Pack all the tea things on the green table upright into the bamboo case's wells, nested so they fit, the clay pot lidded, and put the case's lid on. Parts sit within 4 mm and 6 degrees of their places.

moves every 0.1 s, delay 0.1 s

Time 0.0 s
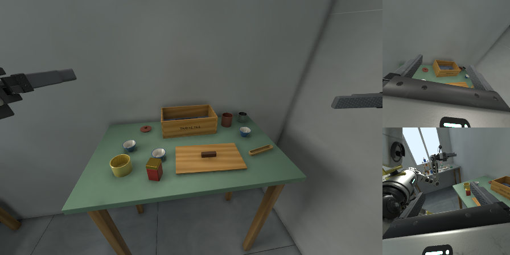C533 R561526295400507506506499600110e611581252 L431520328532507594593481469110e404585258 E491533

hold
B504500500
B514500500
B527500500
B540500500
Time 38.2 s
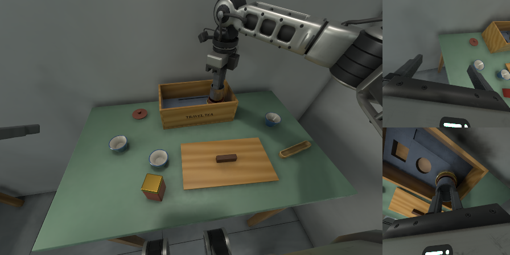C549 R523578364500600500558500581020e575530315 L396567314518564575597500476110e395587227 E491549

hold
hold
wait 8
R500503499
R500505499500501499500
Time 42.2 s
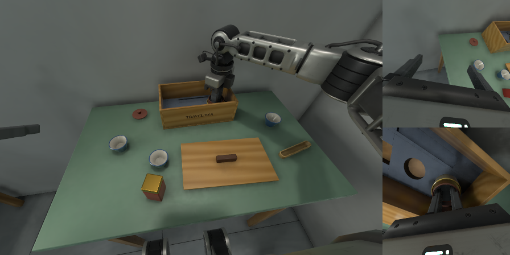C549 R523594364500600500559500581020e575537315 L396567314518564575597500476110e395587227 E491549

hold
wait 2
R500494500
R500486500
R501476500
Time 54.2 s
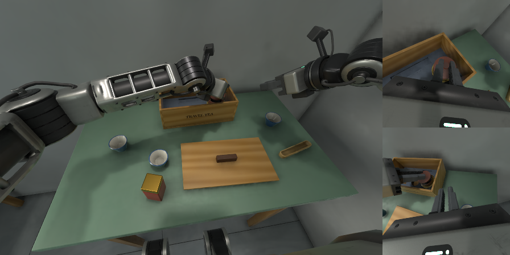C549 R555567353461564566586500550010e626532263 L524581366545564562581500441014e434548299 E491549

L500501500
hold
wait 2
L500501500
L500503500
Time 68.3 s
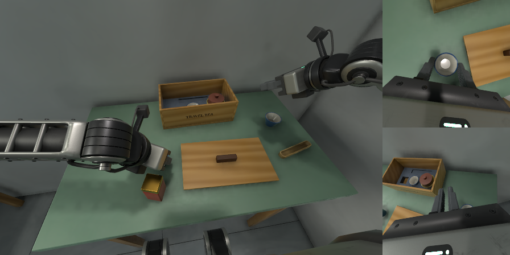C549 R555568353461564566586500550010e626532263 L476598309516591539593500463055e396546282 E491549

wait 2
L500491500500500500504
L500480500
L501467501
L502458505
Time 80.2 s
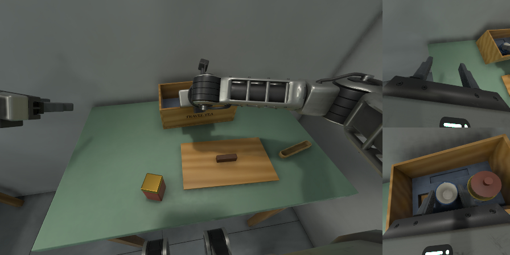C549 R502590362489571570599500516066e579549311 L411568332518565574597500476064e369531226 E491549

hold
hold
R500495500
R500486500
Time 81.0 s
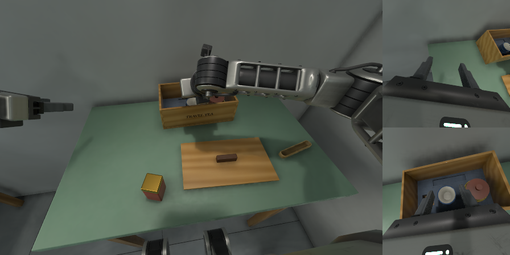C549 R506576360485572567597498525058e583543311 L411568332518564574597500476064e369531226 E491549

R525490486498483495493
R527497485497482495500
R527500485497483495496
R527501485497483494500
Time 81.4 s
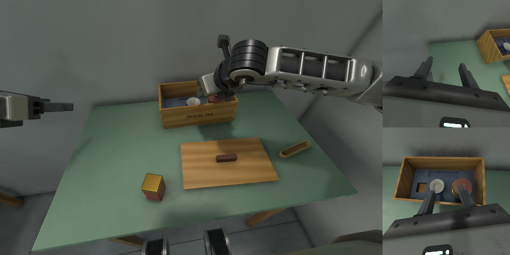C549 R517575353474576559587492549050e599539302 L411568332518564574597500476064e369531226 E491549

R527501485497482494496
R527501484496482495500
R527501484496482495496
R528501485497482495500
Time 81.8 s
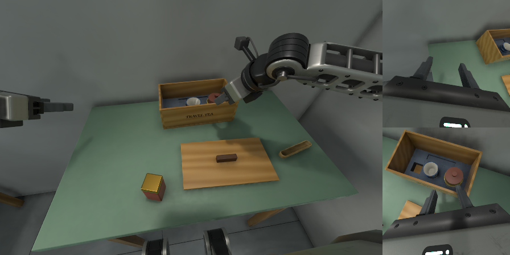C549 R527575347467581549572489568042e611536291 L411568332518564574597500476064e369531226 E491549

R528501484497482495496
R528501484497482494500
R528501484497482494496
R528501484497482494500
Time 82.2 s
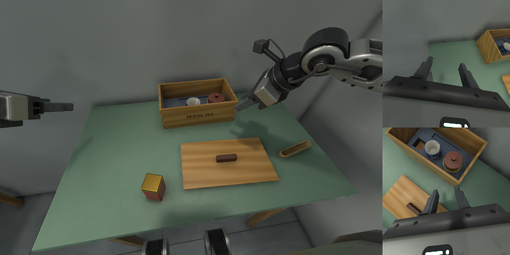C549 R540576340462585535551487585034e619534279 L411568332518564574597500476064e369531226 E491549

R529501484497482494495
R529501484497482495500
R529501484497482495496
R529501484497482494500
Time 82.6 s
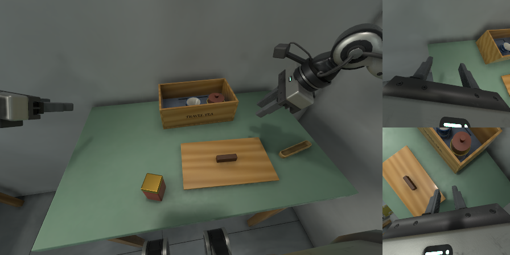C549 R554576332461590520522489597025e624532270 L411567332518564574597500476064e369531226 E491549

R529501484497482494496
R529501484497482495500
R530501484497482495496
R530501484497482494500
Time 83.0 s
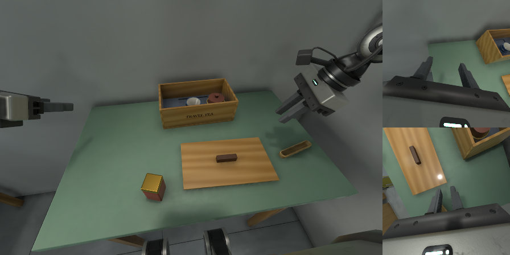C549 R566576325465594506495492600017e626531263 L411568332518564574597500476064e369531226 E491549

R530503484497483494496
R530505484497483494500
R529512485497483495497
R525522487497485495500
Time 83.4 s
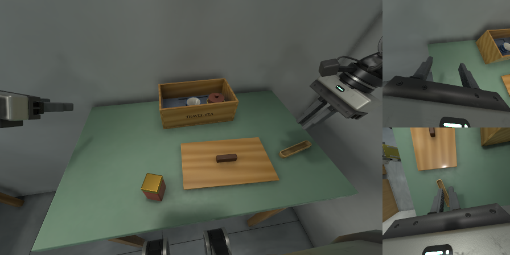C549 R577579319471596495473497596010e627530258 L411567332518564574597500476064e369531226 E491549

R519529490498489496500
R511531494499493498500
R505526498
R501517500
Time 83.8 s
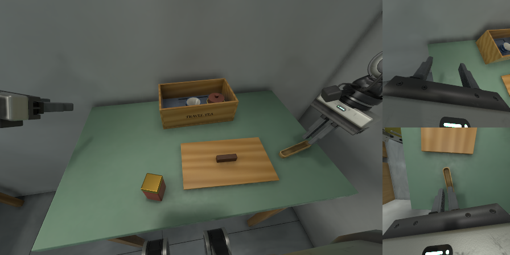C549 R583591316476596490462500592010e627530257 L411568332518564574597500476064e369531226 E491549

R500509500
R500504500
R500502500
hold
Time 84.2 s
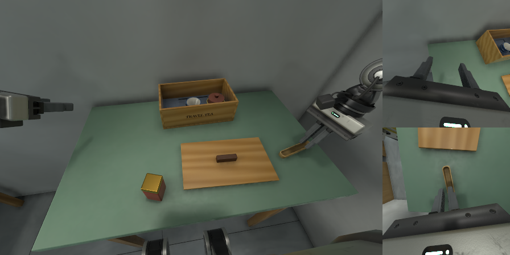C549 R583594316476597490462500593010e627530257 L411568332518564574597500476064e369531226 E491549

hold
hold
R500507500
R500514500
R501518500
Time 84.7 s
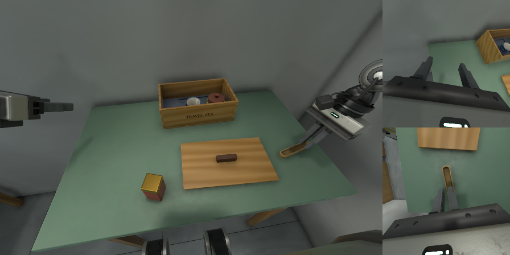C549 R583596316476597490462500593010e627531257 L411568332518564574597500476064e369531226 E491549

R501518500
R501513499
R500508500
hold
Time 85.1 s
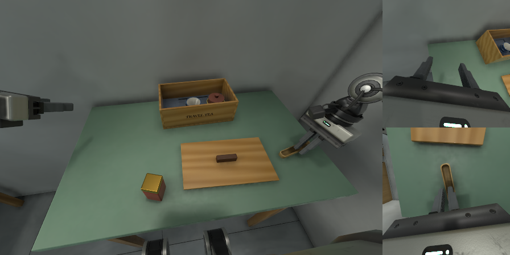C549 R583602316476597490462500593010e627531258 L411568332518565574597500476064e369531226 E491549

R500501500
R500500500500500500490
hold
hold
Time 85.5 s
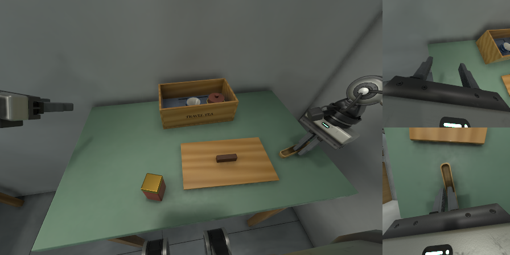C549 R583603316476597490462500593002e627531258 L411567332518564574597500476064e369531226 E491549

hold
hold
hold
R500491500
R500480500
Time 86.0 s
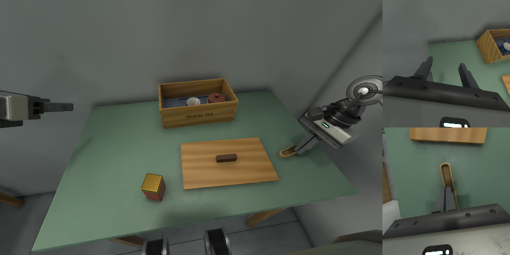C549 R583600316476597490462500593002e627531258 L411568332518565574597500476064e369531226 E491549

R498467502
R493459504
R484456511500501500500
R475459517500502500500
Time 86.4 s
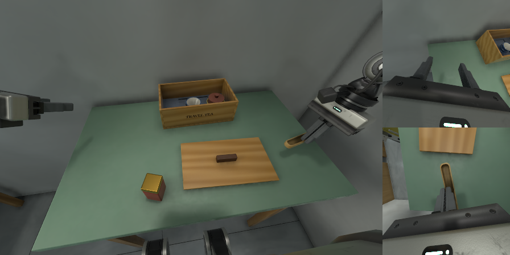C549 R580585318476597491463499593002e627531259 L411567332518564574597500476064e369531226 E491549

R466470524499503500500e489501538 Le500501500
R459482529499503500500
R456491533500504500500
R455498532501504500500
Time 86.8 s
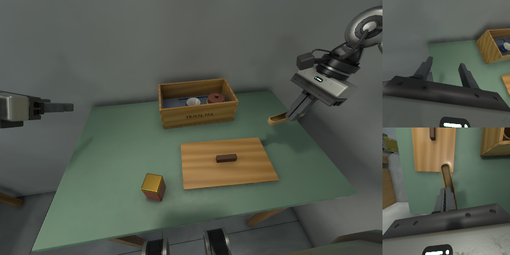C549 R564576330476597491467501594002e620532278 L411568332518565574597500476064e369532226 E491549

R455500532501504500500 L500500500
R454500533501504500500
R454500533500504500500
R455500532500503500500
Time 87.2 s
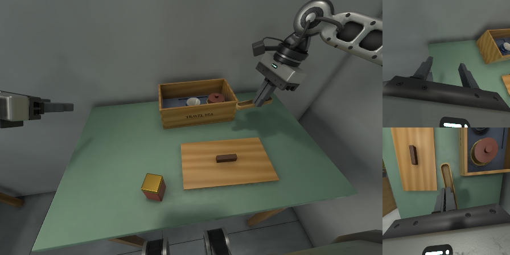C549 R544576344476597492473501596002e606533296 L411568332518565574597500476064e369532226 E491549

R455500532501503500500
R455500532501504501500
R455500533501504501500e455496527
R455501533501504500500e451495524
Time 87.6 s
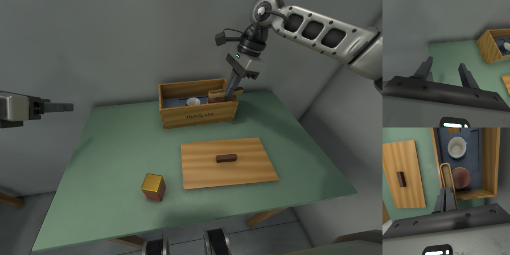C549 R525576358475597494478501598002e588532310 L411568332518565574597500476064e369532226 E491549

R456505532501504500500e448498521
R458510531501504500500e447501516
R465521526501503500500e453507510
R474530519501502500500e462511506
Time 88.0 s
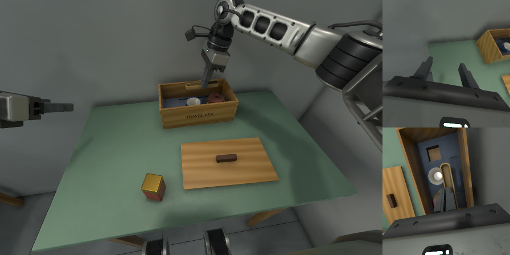C549 R507580371475597495483501599002e565533317 L411568332518565574597500476064e369532226 E491549

R486534512
R494531507
R499523503
R500514500
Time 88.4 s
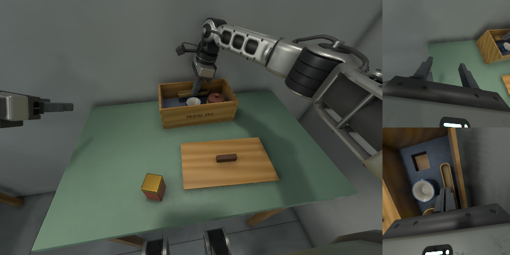C549 R502594374475597496484500599002e558538318 L411568332518565574597500476064e369532226 E491549

R501506500
R501503500
hold
R500500500
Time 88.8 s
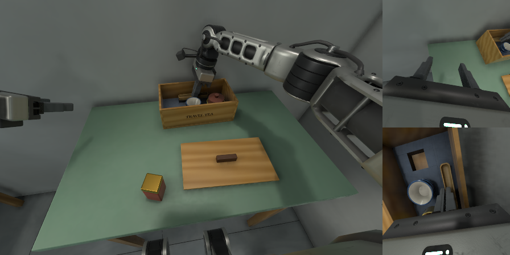C549 R502595374475597496484500599002e558539317 L411568332518564574597500476064e369532226 E491549

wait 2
R500501500
R501503500
R501505499
R501505500
R501505500
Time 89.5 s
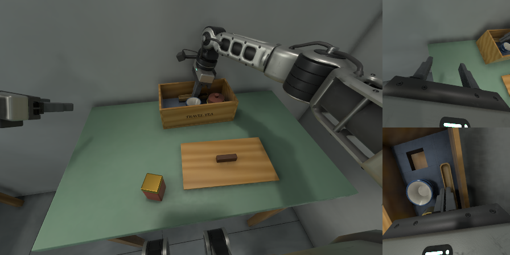C549 R503596374475597496484500599002e558540317 L411568332518565574597500476064e369532226 E491549

R500504500
hold
hold
R500500500
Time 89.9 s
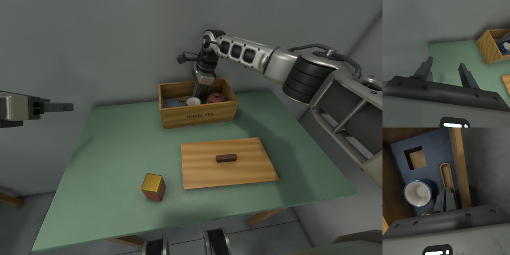C549 R503597374475597496484500599002e558540317 L411568332518564574597500476064e369532226 E491549

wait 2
R500500500500501500510 L507501496500504500500
R500499500500501500508 L514502492500509501500
R500491500 L521502487500513501500
R501481500 L527503484500517501500
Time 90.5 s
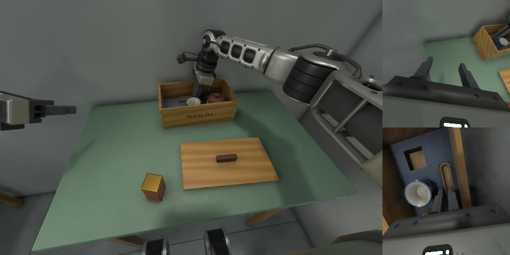C549 R503595374475597496485500599010e558540317 L418568328528565571593501462064e369532225 E491549

R505472498500503502500 L529503482499518501500
R510470495501507504500 L529503482499518501500
R517475493503511506500 L529503482499519501500
R521483491503514507500 L529504482499519501500
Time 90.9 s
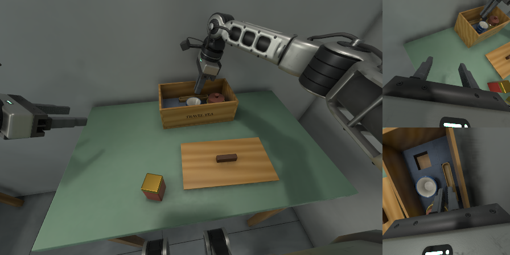C549 R508584372468595503497496600010e570535316 L431570320545566560579502438064e369531224 E491549

R524489489503516508500 L529504482499519501500
R524492489503516508500 L529503482500518501500
R524492489504516508500 L528503481500518501500
R524492490504515509500 L528504481499518501500
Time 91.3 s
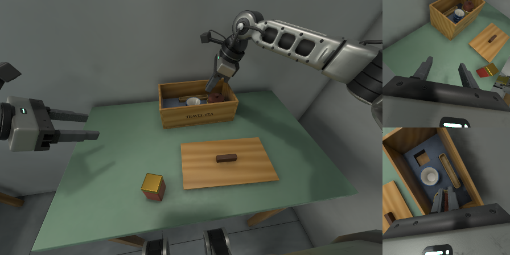C549 R519580367460590517522491597010e590536309 L443571312559567545559503419064e369533227 E491549

R525492490504515509500 L528504481499519500500
R525492490503516508500 L528503481499519500500
R524491490503516508500 L527503481499518501500
R525492490503516508500 L527503481499518501500
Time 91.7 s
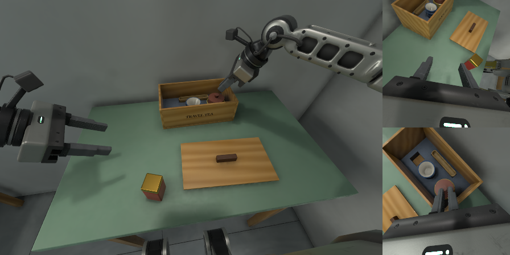C549 R529576363455583532545491589010e605537297 L455573303568568526535502406064e370535234 E491549

R526493490504516508500 L527503481499518501500
R526492490504516508500 L526503481499518501500
R526492490503516508500 L526503481500518501500e505506524
R526491490503515508500 L526503480500519501500e507505527
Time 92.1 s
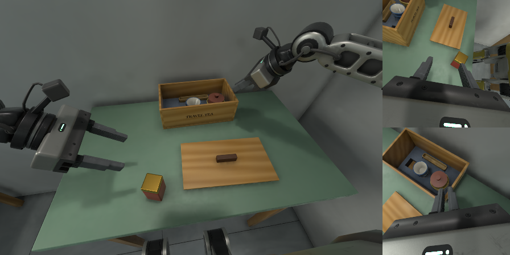C549 R539573359455576546564492576010e616536284 L465574296571569509512501401064e371539243 E491549

R526492490504515508500 L526504480499519501500
R526492490504516508500 L525504482499518501500
R524492491503515508500 L521504484499515501500
R522493492503513507500 L516505487500512501500
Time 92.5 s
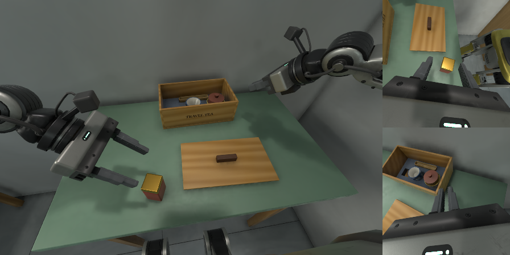C549 R550569355458568560580497559010e623533270 L475576288570571490485500401064e376542256 E491549

R517495494502510505500 L509507492500507500500
R510497496501506503500 L504508497
R504498498501503501500 L501506500
L500503501
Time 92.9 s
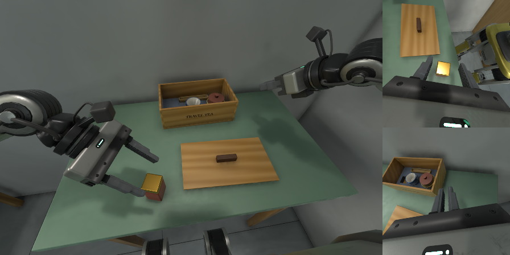C549 R555568353461564566586500550010e626532263 L478578286569571485479500402064e377544258 E491549

hold
hold
hold
L500506500500499500500
L500512500
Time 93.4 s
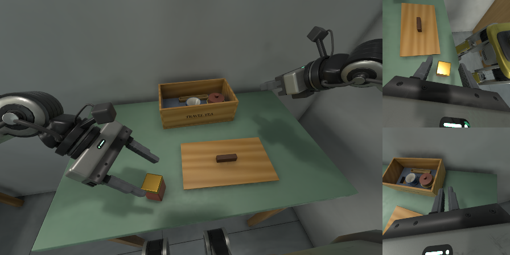C549 R555568353461564566586500550010e626532263 L478579286569571485479500402064e377544258 E491549

L499516500500498500500
L499517501
L500517500
L500514500
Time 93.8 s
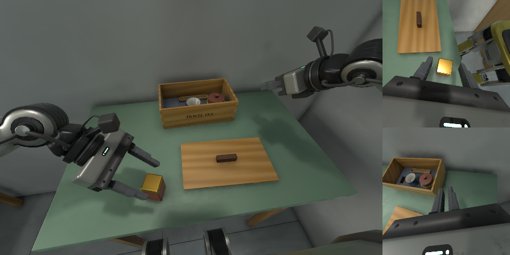C549 R555568353461564566586500550010e626532263 L477586286570571487481500402064e377547257 E491549

L500509500
L500506500
hold
hold
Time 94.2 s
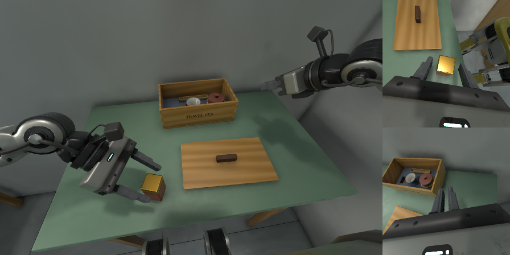C549 R555568353461564566586500550010e626532263 L478590286570571487481500402064e377548256 E491549

L500500500500500500468
hold
hold
hold
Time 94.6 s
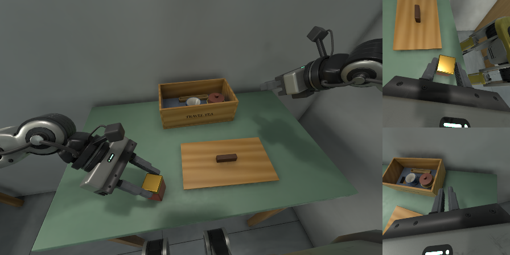C549 R555568353461564566586500550010e626532263 L478590286570571487481500402040e377548256 E491549

hold
hold
L500491500
L500480500
L500466501
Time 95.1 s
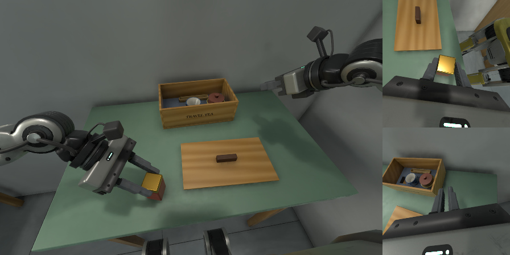C549 R555568353461564566586500550010e626532263 L478584286570571487481500402040e377547257 E491549

L500457503500499500500e499482506
L501455510500498500500e502481511
L503459520500497500500e506484517
L504471535500496500500e509489522
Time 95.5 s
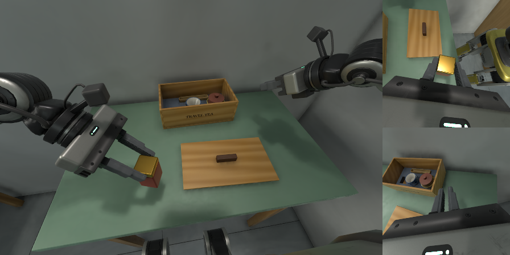C549 R555568353462564566586500550010e626532263 L478568291570571489484500401040e378540261 E491549

L505483546500494500500
L505493552500493499500
L505498555500492500500
L505501556500492500500
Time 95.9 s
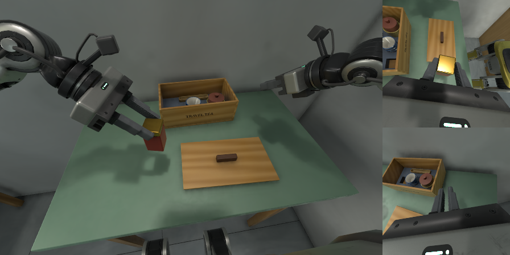C549 R555566350462564566587500550010e625530260 L480561309570571495493500400040e385537270 E491549

L506501556501492500500
L505501555501492500500
L505500555501492500500
L505500556500492500500
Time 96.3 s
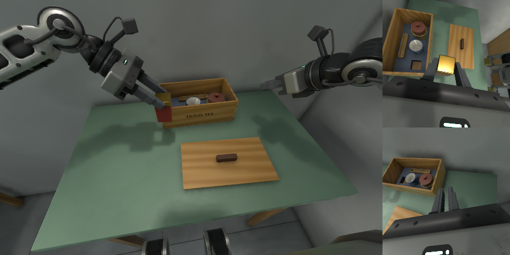C549 R556566350462564566587500550010e625530260 L483561333571571503504500400040e395537281 E491549

L505501554500492500500
L504504546501493500500
L502508536501494500500
R500500500 L501519523
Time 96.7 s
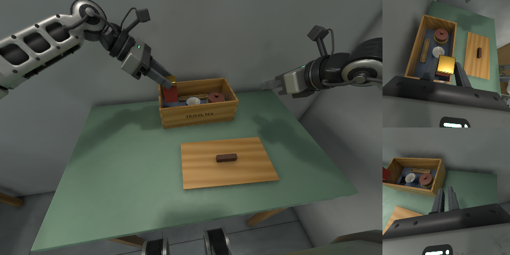C549 R556566350462564566587500550010e625530260 L485562353570571509514499401040e406536289 E491549

L500531511
L500536503e501513498
L500533501
L500523500
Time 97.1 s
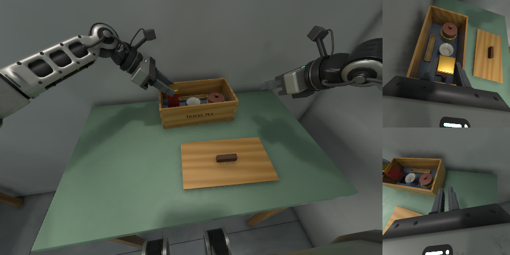C549 R555567353462564566586500550010e626531263 L485578358570570510515499401040e408543292 E491549

L500514500
L499506500
L500502500
hold
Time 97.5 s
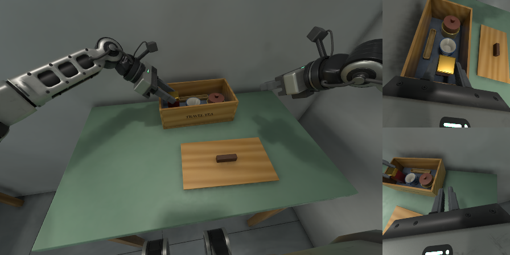C549 R555568353461564566586500550010e626532263 L485582358570571510515500401040e408546291 E491549

L500500500
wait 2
L500501499
L499503499501499500500
L499505500
L500505500500500500500
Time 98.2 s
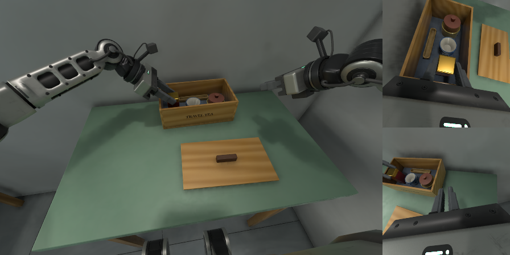C549 R555568353461564566586500550010e626532263 L484583358570571512516501401040e408546291 E491549

L500505500
L500505500
L500505500
L500505500
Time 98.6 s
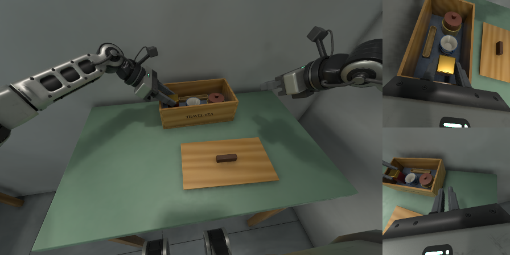C549 R555568353461564566586500550010e626532263 L485586358570571511516500401040e408547291 E491549

L500505500
L500506500
L500505500
L500504500
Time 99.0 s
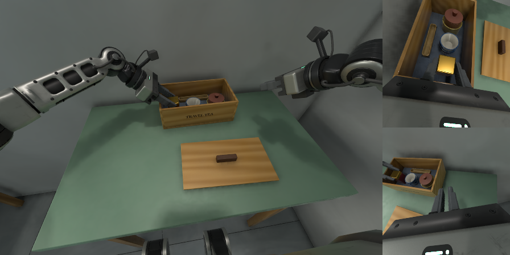C549 R555568353461564566586500550010e626532263 L485588358570571511516500401040e408548291 E491549

hold
hold
hold
L500500500500500500510
L500500500500500500508
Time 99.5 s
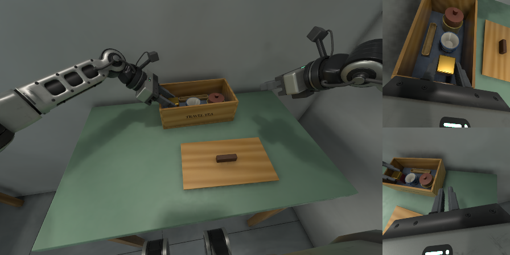C549 R555568353461564566586500550010e626532263 L485588358570571511516500401042e408549291 E491549

hold
hold
L500496500
L500487500
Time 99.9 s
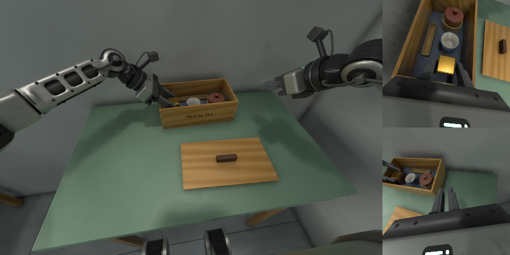C549 R555568353461564566586500550010e626532263 L485588358570571511516500401048e408548291 E491549

L501477498500499500500
L503471496500496501500
L508473493499492501504
L513483487498488501500
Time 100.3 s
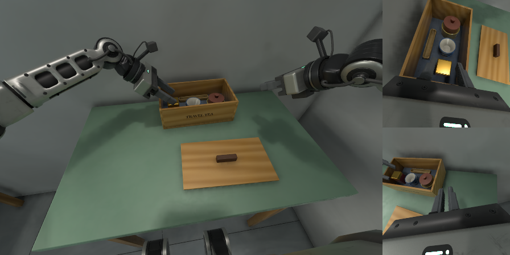C549 R555568353461564566586500550010e626532263 L486577357568571515522500402052e406543290 E491549

L516493483498484501503
L518497482498482501500
L518499481498482501504
L518501481498482501500
